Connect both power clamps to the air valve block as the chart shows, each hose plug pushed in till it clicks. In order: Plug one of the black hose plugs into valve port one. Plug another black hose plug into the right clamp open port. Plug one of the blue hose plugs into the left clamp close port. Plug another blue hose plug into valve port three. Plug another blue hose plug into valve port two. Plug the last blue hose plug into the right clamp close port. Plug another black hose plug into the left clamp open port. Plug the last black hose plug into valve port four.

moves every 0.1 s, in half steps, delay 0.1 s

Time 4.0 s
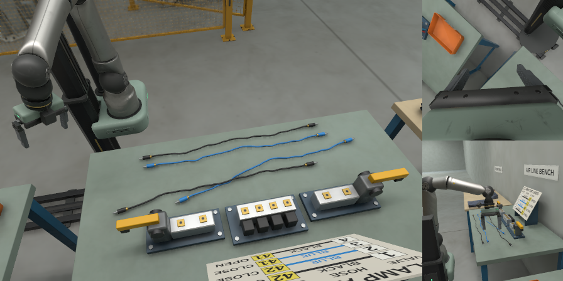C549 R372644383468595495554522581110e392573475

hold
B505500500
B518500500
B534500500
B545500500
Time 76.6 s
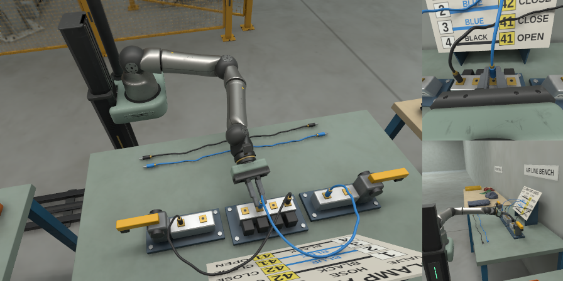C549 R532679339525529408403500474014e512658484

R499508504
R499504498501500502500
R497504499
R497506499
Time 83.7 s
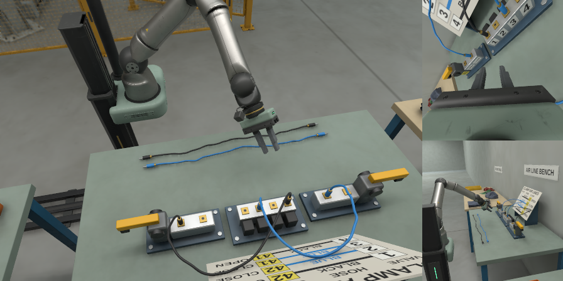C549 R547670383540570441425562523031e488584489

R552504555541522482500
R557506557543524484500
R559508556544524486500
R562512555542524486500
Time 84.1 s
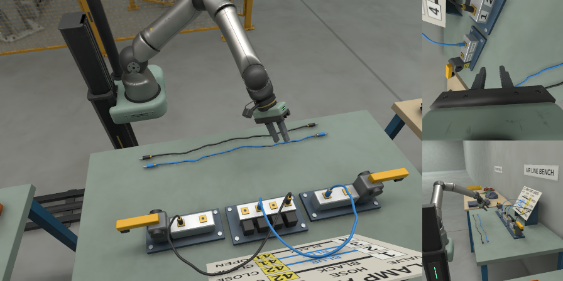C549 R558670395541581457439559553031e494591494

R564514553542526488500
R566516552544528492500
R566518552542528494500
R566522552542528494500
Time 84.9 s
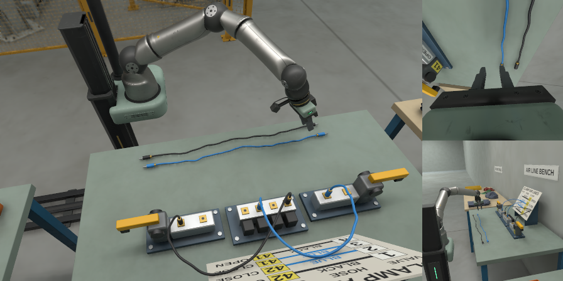C549 R588680419541591498477513596031e504609486

R559552533515510499500
R540544518
R523530507
R509512501
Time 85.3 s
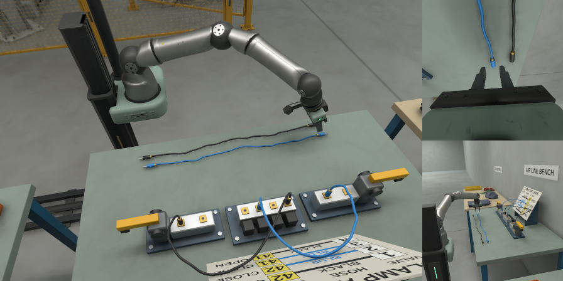C549 R601691426540592506486500599031e509622480

R502502499500500500500
hold
hold
R504510501499496498500
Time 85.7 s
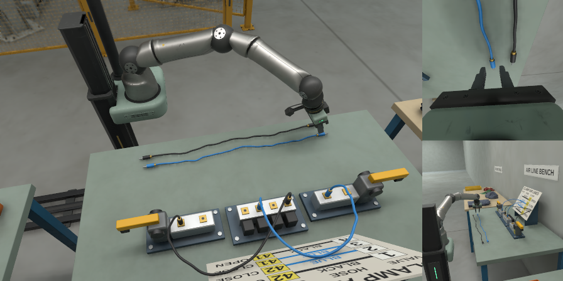C549 R602692426540592506486500599031e509623479

R511520501499492498500
R515528499500494500500
R515530501
R513530502
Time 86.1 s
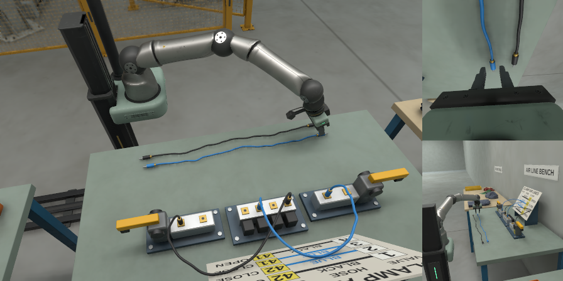C549 R604696426540591507482500598031e510627476

R511526503
R509522501
R507516502
hold
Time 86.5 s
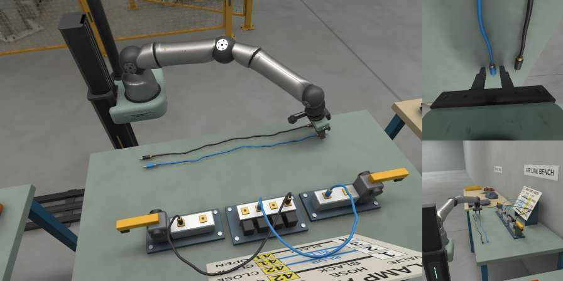C549 R607702427540591507482500598031e511632474

R502502499
hold
hold
R500500500500498500469
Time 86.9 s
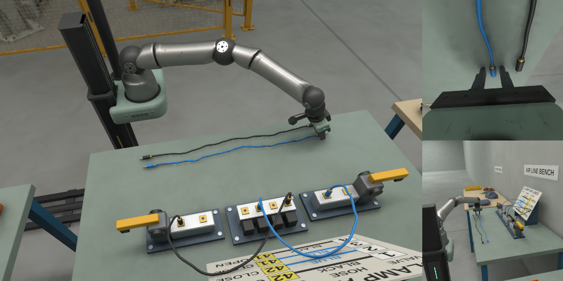C549 R607703427540591507482500598031e511633474

hold
hold
hold
hold
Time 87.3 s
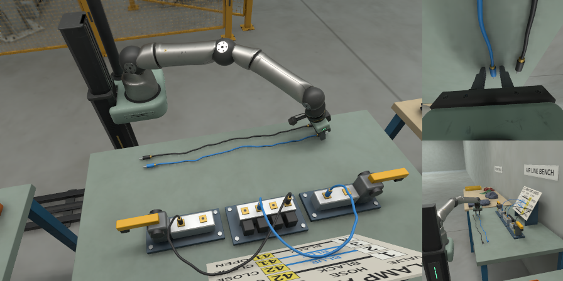C549 R607703427540591508481500598031e511633473

hold
hold
hold
R500496500
R497476497
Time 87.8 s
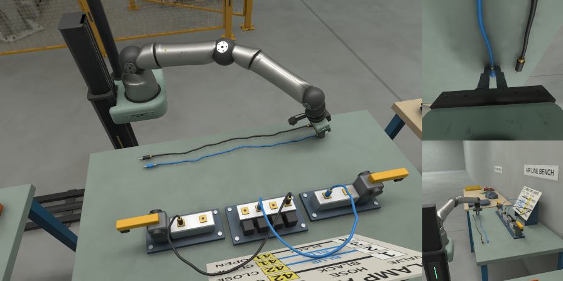C549 R607703427540591508481500598013e511633473

R490454489497500499500
R472434471491494499500
R453424452483486499500
R439428438472480499500
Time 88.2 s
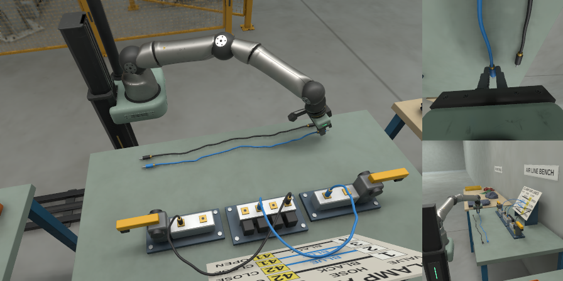C549 R604694424541591506479503598013e509626475

R433438432464474499500
R432450430459470503500
R434458427457470504500
R436464426458472506500
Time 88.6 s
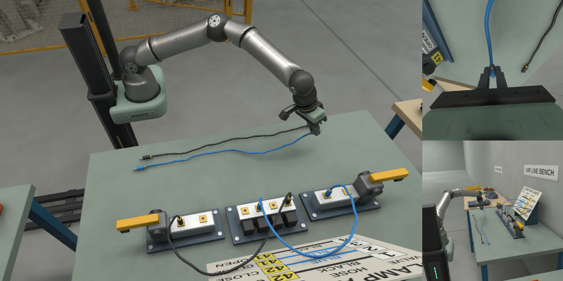C549 R590680409542590490461527588013e505612481

R433466425458472508500
R434470423459472509500
R437474424458472512500
R437478424458472514500
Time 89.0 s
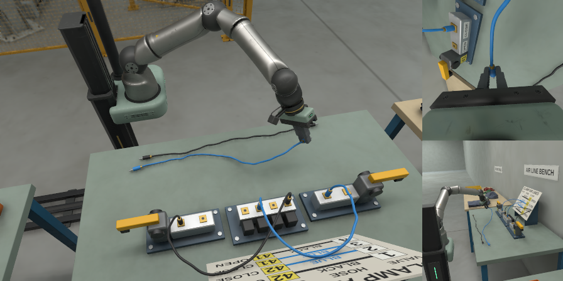C549 R575672392542586471442550564013e501603483

R439480425459474516500
R444482426459476516500
R447486429458476518500
R450490432459476522500e487482479
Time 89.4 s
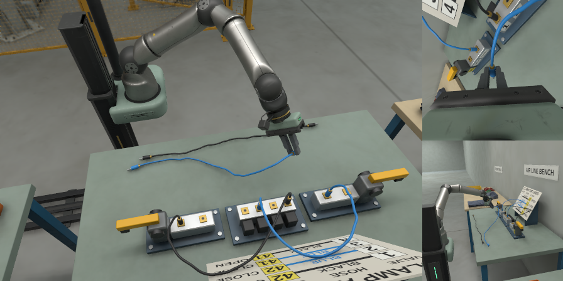C549 R562668376540578453426558533013e498598481

R455494435459478524500
R460496437459480524500
R465498444460480526500
R470500449461482528500
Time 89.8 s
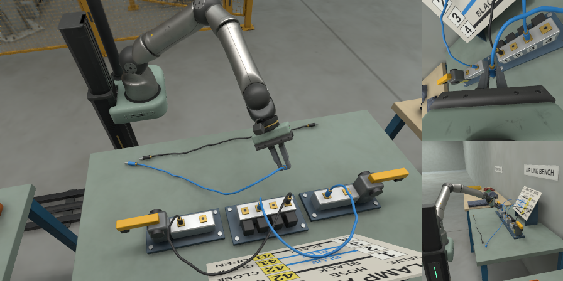C549 R552666361537568436413549502013e496595476

R475504449461484528500
R479508454463484529500
R480508458464486531500
R487512462466488530500
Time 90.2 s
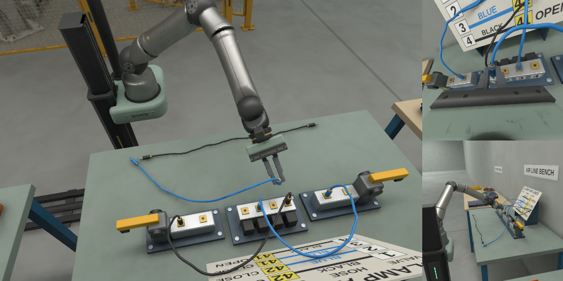C549 R545667350532554422406525479013e490591465

R495524466471490527500
R496532474482494516500
R499534484492498507500
R499520492
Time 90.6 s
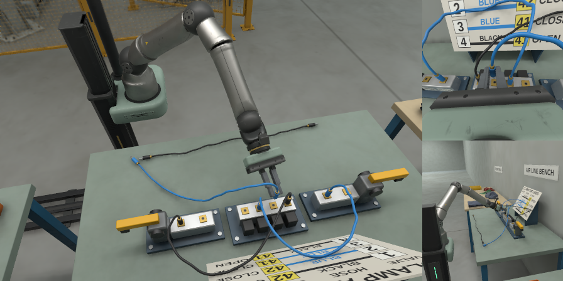C549 R543672342529543414405501469013e489594457

R502508499
hold
hold
hold
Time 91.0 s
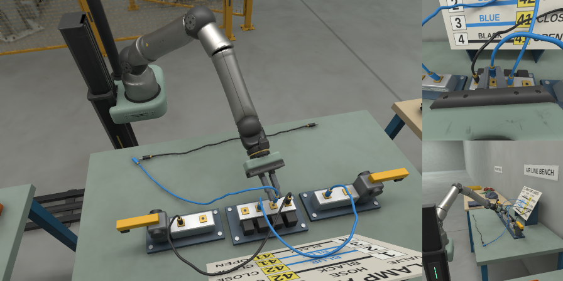C549 R543675341528542414405500469013e490597455

R498500501
R501506502
R503514501
R503516501
